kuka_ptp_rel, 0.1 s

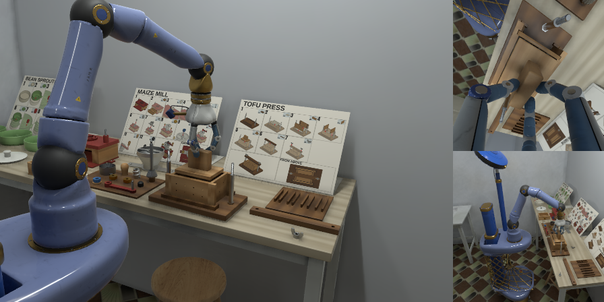R joints -20 18 -35 103 12 61 -26, 489 -68 1018, 4 0 -100, 99 11 4, 25, tips 0 -24 146, 15 11 144, -15 11 143. Torso joints 511. Base. Camera -423 -722 1363, 81 50 -29, 53 -84 4

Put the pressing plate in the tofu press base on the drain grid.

PTP_REL {A1 0.17, A2 0.34, A3 0.11, A4 0.06, A5 0.23, A6 -0.33, A7 -0.19}
GRIP(11.0)
